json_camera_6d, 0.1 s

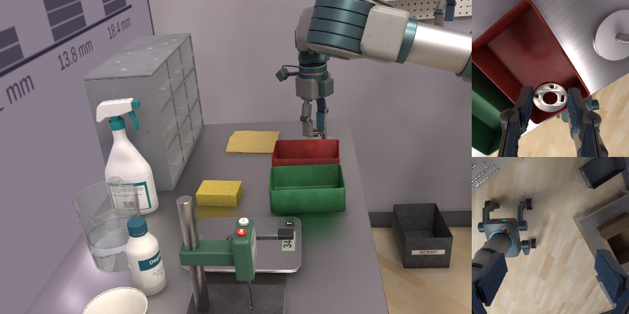R 606 -386 1377, 10 89 44, 59 -41 69, 96. L 191 -72 1145, 11 88 46, 73 -38 57, 40. Base. Camera 574, -10 -89 -44
{"right": {"position": [0.606, -0.386, 1.377], "rotation": [-0.798, -0.193, 0.571, 0.594, -0.410, 0.692], "gripper": 0.096}, "left": {"position": [0.191, -0.072, 1.145], "rotation": [-0.677, -0.273, 0.683, 0.728, -0.383, 0.568], "gripper": 0.040}, "base": [0.000, 0.000, 0.000]}

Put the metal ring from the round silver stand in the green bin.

{"right": {"position": [0.606, -0.386, 1.377], "rotation": [-0.798, -0.194, 0.570, 0.594, -0.411, 0.692], "gripper": 0.096}, "left": {"position": [0.176, -0.048, 1.102], "rotation": [-0.617, -0.298, 0.729, 0.780, -0.354, 0.516], "gripper": 0.030}, "base": [0.000, 0.000, 0.000]}
